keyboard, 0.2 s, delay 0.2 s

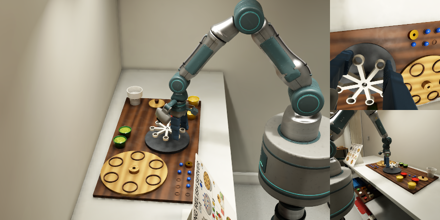R 41 1081 1518, -6 99 -11, -49 -13 -87, 74. Base. Camera 2026, 0 53 85, 100 0 0

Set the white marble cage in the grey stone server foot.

> f4 x10
